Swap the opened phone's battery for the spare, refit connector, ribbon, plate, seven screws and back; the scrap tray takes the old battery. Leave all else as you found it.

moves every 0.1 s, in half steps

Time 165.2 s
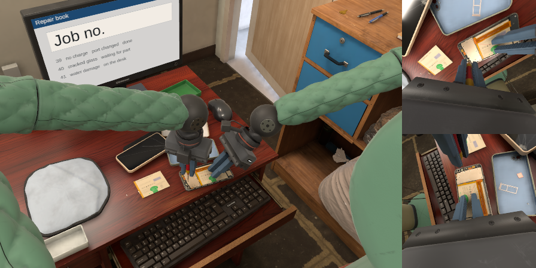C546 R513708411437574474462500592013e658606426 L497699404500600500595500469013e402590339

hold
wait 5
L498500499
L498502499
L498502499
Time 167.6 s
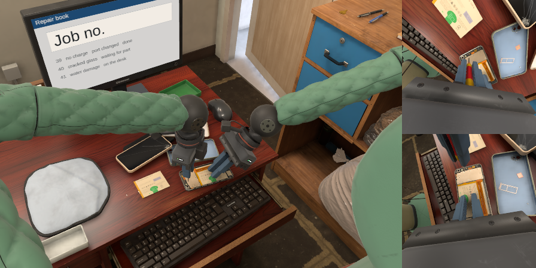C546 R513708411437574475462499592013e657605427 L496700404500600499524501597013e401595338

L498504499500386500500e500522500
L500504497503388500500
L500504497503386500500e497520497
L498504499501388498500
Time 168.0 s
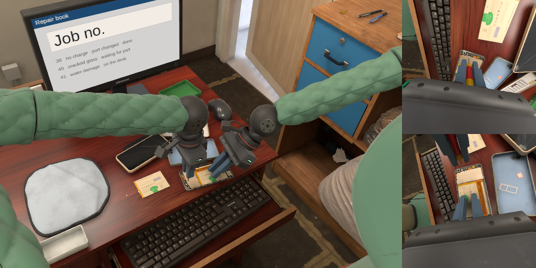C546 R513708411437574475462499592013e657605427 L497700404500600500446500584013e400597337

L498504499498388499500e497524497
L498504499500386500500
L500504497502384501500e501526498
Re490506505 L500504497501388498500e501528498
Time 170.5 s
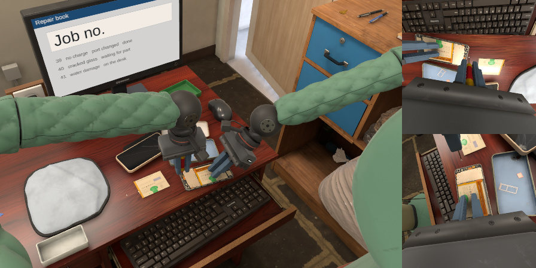C546 R513708411437574474462499592013e657605427 L492695402500600500407500464013e395600332

R501508496 L465494483500608500500e482482481
R501498496e492504503 L463494481500606500500e480488480
R501484496500500497487 L462492480499606502500e480488477
R500466497501500496500 L457496479500608500500
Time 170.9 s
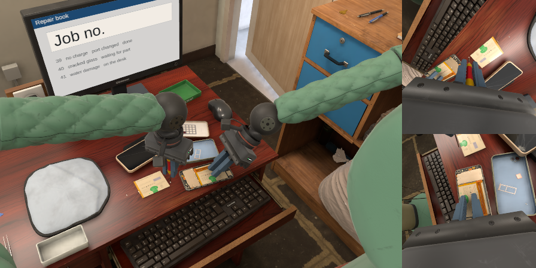C546 R513706411438574474462500592007e658604426 L484694398500600500413500550013e390596326

R500456497504498493500e497494500 L456500475500608500500e478490473
R481464491506496490500e469476518 L454498476500608500500e478488473
R459484483509494487500 L456500478500606500500e481488473
R443498480510492482500e400478543 L455506479502606501500e480494472
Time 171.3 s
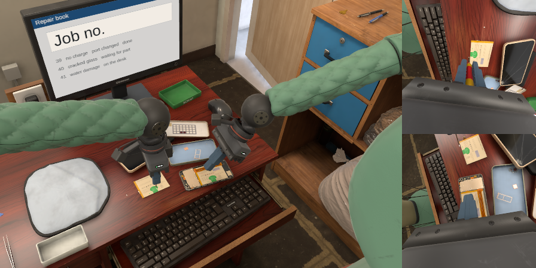C546 R508701409445580476459499591000e653600429 L474695394500600500474500597013e385593319

R437500478511492481500e391478541 L457504479502608501500e481494473
R437496478513494482500e387474539 L463504473510602516500e489480482
R444502476511494481500e389486528 L471512467527592536500e497468495
R446496480510492482500e394486528 L481508467539576550500e518454518
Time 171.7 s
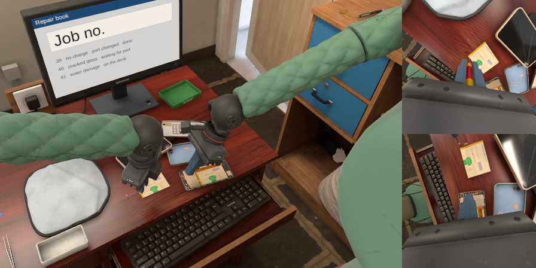C546 R497701405456588480455498589000e631595437 L467697389490599511538494592013e382588314

R449496480510492485500e398484520 L489510470544556556500e530464539
R453500481509494487500e405490516 L494518471546540560500
R451500484507496485500e405488513 L495522475549532566500
R448498484509494484500 L497526476553526570500
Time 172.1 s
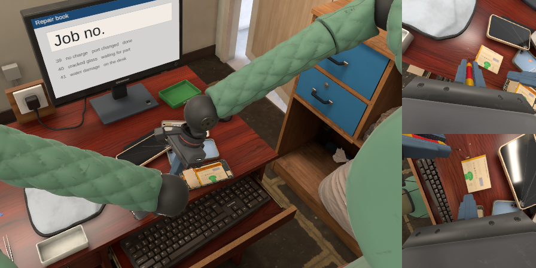C546 R486701402467593484450498587000e612591440 L465700383460577549571492570013e390584325

R448498481510494485500 L497524482550518562500e559588575
R445498479512492484500 L499526483540510548500e531620535
R439496476510492482500 L499520486526504531500e511598509
R437496478510492482500 L499510492512502513500e503550500
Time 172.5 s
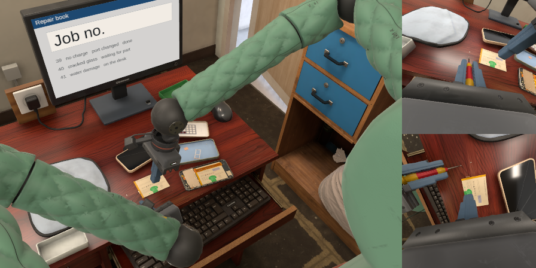C546 R472701398481598490444498583000e590587440 L464706380444542571579500562013e398603334

R440496477511492481500 Le498514499
R442496479513492482500
R443498480512494484500
R444504476510494482500e393498474
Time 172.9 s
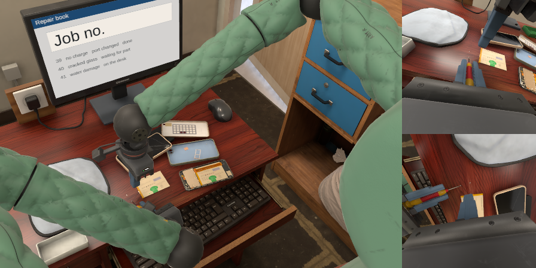C546 R460701394495600497440499580000e567584437 L465706380444541572579500561013e398605335

R461514474507494485500
R486526477
R504528483 L501496498
R512524486502500501500
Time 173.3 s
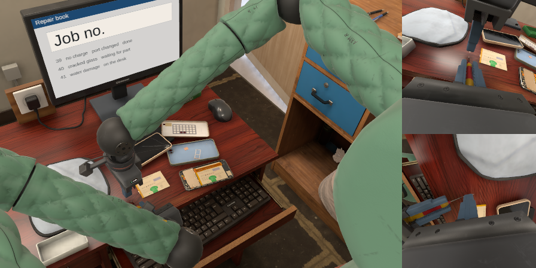C546 R457707389500600500438500579000e555585433 L464706380444541572579500562013e398605335

R511514491
hold
hold
hold
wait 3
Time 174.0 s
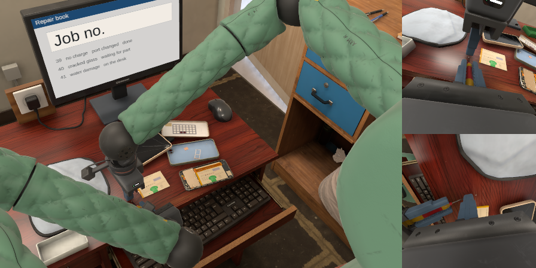C546 R457708389500600500438500579000e555586433 L464706380444541572579500562013e398605335

R503498500 L503498500
R504498501 L504498501
hold
hold
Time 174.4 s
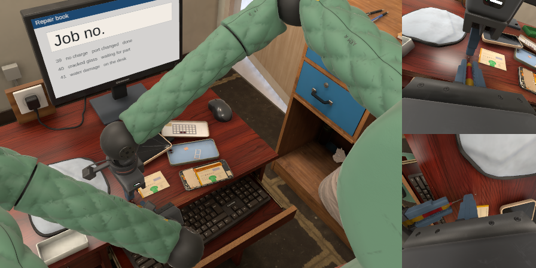C546 R458708389500600500438500579000e555586434 L465706381444541572579500562013e398605335

hold
L500500497e495514490
L500504497e491520487
R501504496 Le492518488
R504512493 L503500497
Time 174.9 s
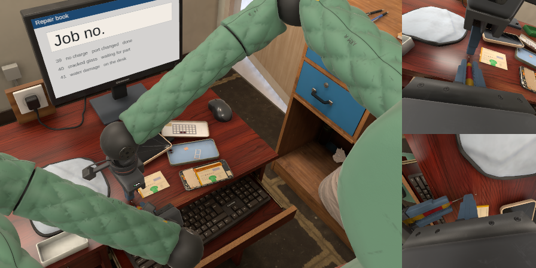C546 R458709389500600500438500579000e555586434 L465707380444541572579500562013e397608333

R504512495
R504506498 L501498498
hold
R501502498
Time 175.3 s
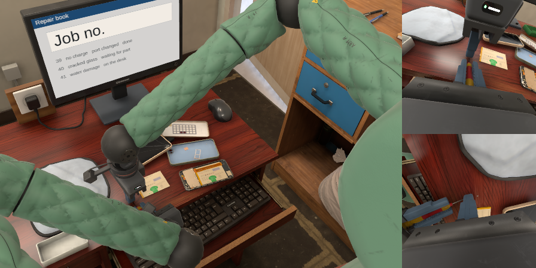C546 R458710388500600500438500579000e555588434 L465707380444541572579500562013e397608333

hold
hold
hold
hold
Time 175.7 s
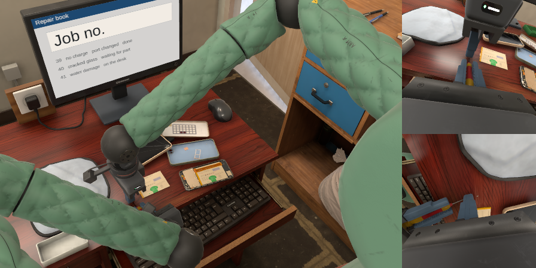C546 R458710388500600500438500579000e555588434 L465707380444541572579500562013e397608333

L503496497e494514489
L505496494e489524482
L508494491e489524482
L509492489e489522482
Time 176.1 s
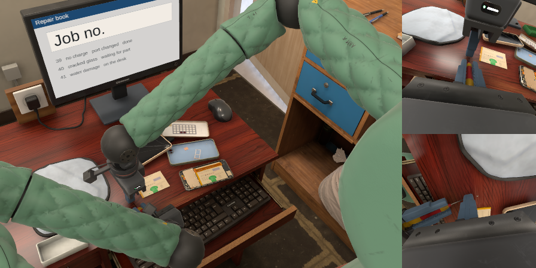C546 R458710388500600500438500579000e555588434 L465707379444541572579500562013e395611331

R503500500 Le492514488
R503498500
L501498498
R501494498
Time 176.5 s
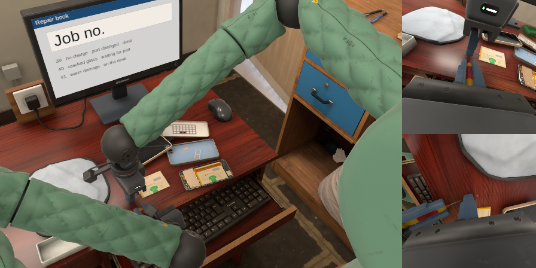C546 R458710388500600500438500579000e555588434 L466706379444541572579500562013e394613329

R499484502
R496476505
R497480503
hold
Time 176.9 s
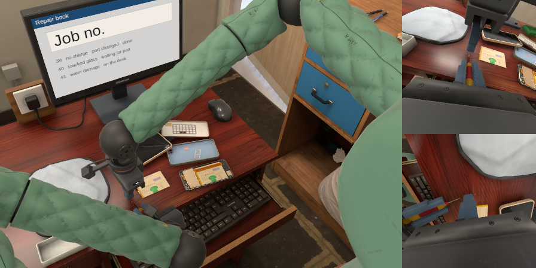C546 R457707389500600500438500579000e556586434 L466706378444541572579500562013e394613329

hold
hold
hold
R494478510e494496498
R492458525499500502513e513488503
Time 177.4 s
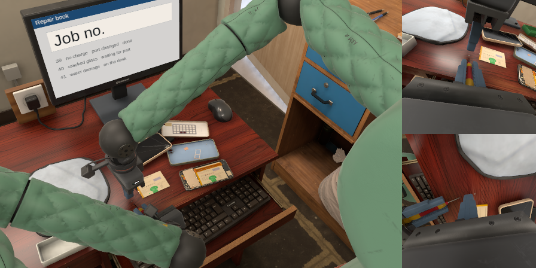C546 R457706390500600500438500579000e556585434 L466706379444541572579500562013e394613329

R527460536492506512500e572492520
R572476539486510522500e636512535
R601484542484512531500e677526536
R606492536483512532500e682534525 L506494500
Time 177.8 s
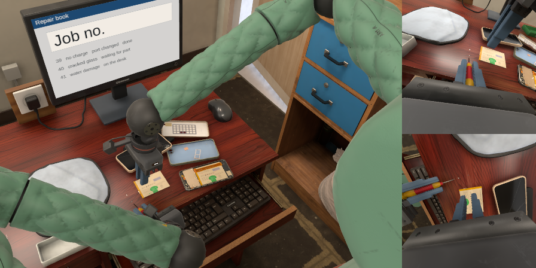C546 R468700398486599492443498582013e581584439 L466706379444541572579500561013e394613329

R604498532482512530500e681542511 L510486504491500495500
R602496532482514530500e680544497 L518474510479502490500
R596496530484512528500e672542485 L537468521457506479500e465488461
R596494530484512528500e664540472 L556464533434512469500e450530433
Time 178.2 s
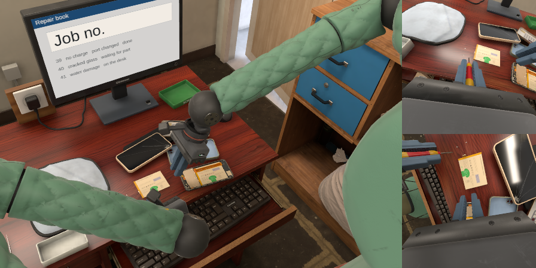C546 R490699406463591483452497587013e620591439 L471702381449556565580504560013e391610326

R594494529482512527500e657540462 L567464542424520463500e458568432
R603494534482512530500e666544448 L573468550419528459500e488606453
R593502527484512528500e643546444 L579478552422538459500e515598489
R565516514487510521500e592542458 L580486551430546461500e538554530
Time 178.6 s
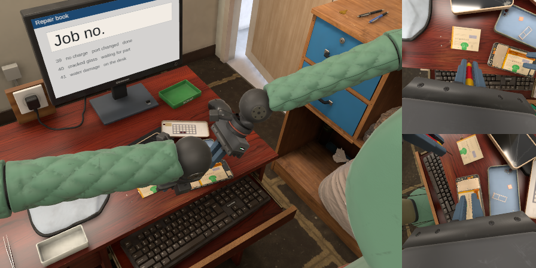C546 R511699412443579476460499592013e655599428 L486696391478594527592511538013e388627318

R532526496491506513500e538534480 L582496549445560469500
R502530486 L581506544462576480500
R489522482 L569512530478578489500
R492510488 L541514514493566496500
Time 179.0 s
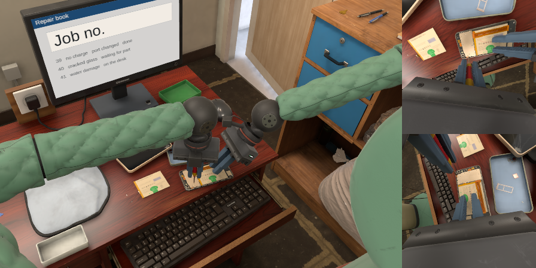C546 R514705412438574475462500593013e659604426 L501697400498600501600502494013e399628330

L517510502500544497500
L504502498501520498500
hold
hold
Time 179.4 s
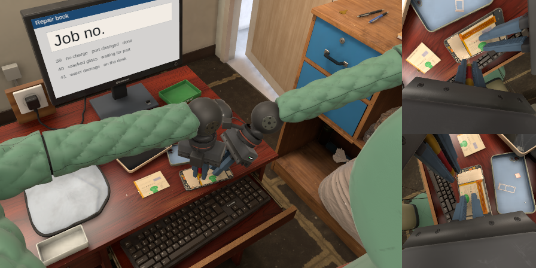C546 R514705411438574475462500593013e659604426 L505699401500600500595500468013e400627332

hold
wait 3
L500496497
hold
R497496495 L498496496
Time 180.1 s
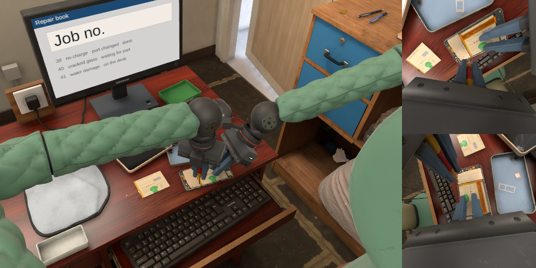C546 R514705411438574475462500593013e659604426 L505699401500600500595500468013e400627332

hold
hold
hold
R498502496
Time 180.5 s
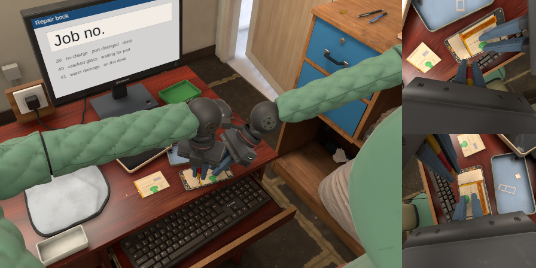C546 R514705411438574475462500593013e658604426 L504699401500600500595500468013e400627332

R497506495 L497498497
R498508496
R500508497
R500508497
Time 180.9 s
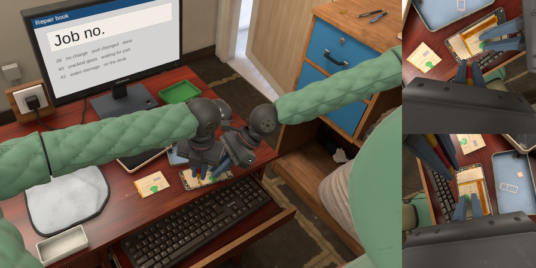C546 R513707411438575475462500593013e658605427 L504699401500600500595500468013e400627332

R501510496
hold
hold
hold
hold
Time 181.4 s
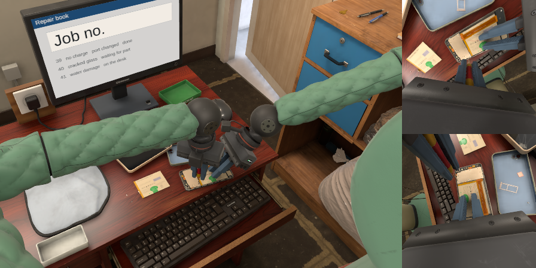C546 R513708411438574475462500593013e658605426 L504699401500600500595500468013e400628332

hold
L500498500
L502500501
L500502500
hold
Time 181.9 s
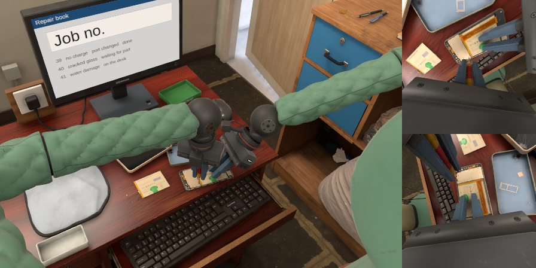C546 R513708411438574475462500593013e658605426 L504700402500600500595500468013e400628332

L500500497
hold
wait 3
L498496499
L498494499
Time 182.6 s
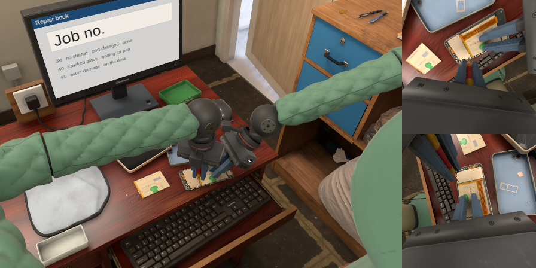C546 R513708411438574475462500593013e658605426 L504700402500600500595500468013e400628332

hold
hold
L500498497
L500500497
hold
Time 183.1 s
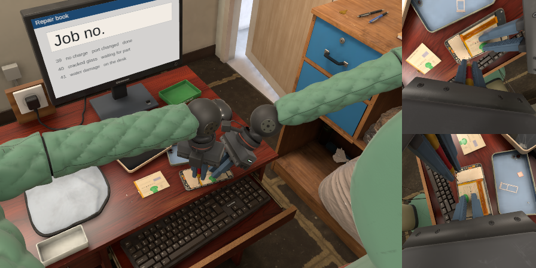C546 R513708411438574475462500593013e658605426 L504700402500600500595500468013e400628332

hold
L501498498
hold
hold
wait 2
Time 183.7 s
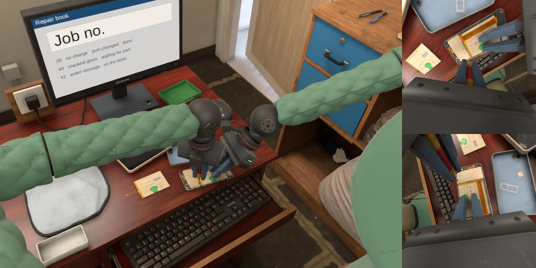C546 R513708411438574475462500593013e658605426 L504700402500600500595500468013e401628332

L498500499500452500500
L498502499500404500500
R498508496 L498502496500384500500
L498502496500386500500
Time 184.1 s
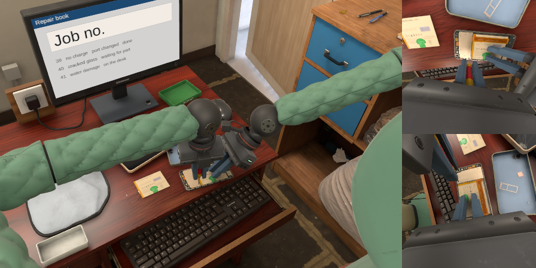C546 R513708411438574475462500593013e658605426 L504700402500600500595500532013e401634330

L500502497500386500500e509540492
L500502497500384500500
L500502497500380500500
L500502497500382500500
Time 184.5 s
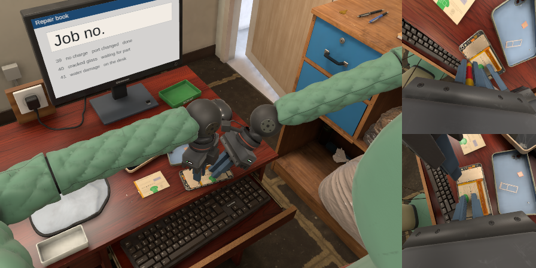C546 R513708411438574475462500593013e658605426 L504700402500600500539500592013e402642328

L500502497500384500500
L500502497500382500500
L500502497501382498500
L500502497501378498500
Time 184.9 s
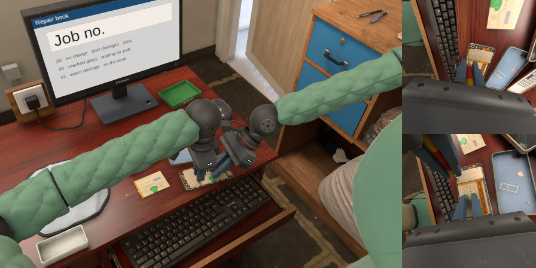C546 R513708411438574475463500593013e658605426 L504700402500600500466500594013e405653324

L500502497500380500500e523554486
L501502498500384500500
L501502498500380500500
L500502497501380498500
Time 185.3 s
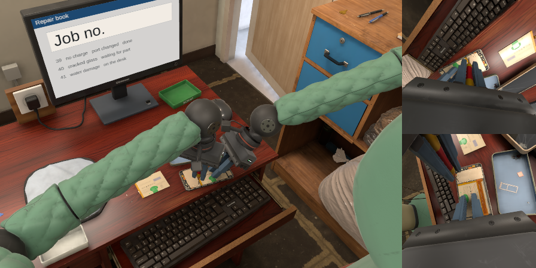C546 R513708411438574475463500593013e658605427 L504700402499600500403499524013e410664321

L501502496501382498500
L503502497500380500500e540562481
L501502498498382499500
L501502498500380497500
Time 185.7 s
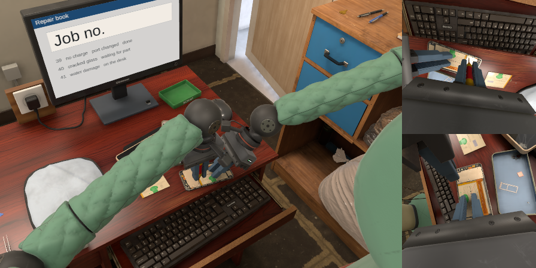C546 R513708411438574475463500593013e657605427 L504700402500600500413500452013e417677317

L501502498501380498500
L501502498500386500500e555562482
L500496497500424500500e531530495
L500492497e498492509
